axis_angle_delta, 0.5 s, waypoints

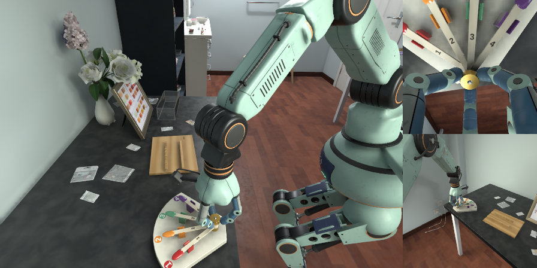R 385 396 792, -1 0 -100, -49 -87 0, 21, tips 0 -19 146, 16 10 146, -15 9 146. Base. Camera 348 760 1256, 17 -83 -53, -98 -21 1

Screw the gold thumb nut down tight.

position: 0.0 0.0 0.1; rotation: 0.00 -0.01 1.00 38.6; gripper: 3.0; thumb: 0.0 -0.5 0.0; index: 0.3 0.2 0.0; middle: -0.3 0.2 0.0
base: 0.0 0.0 0.0
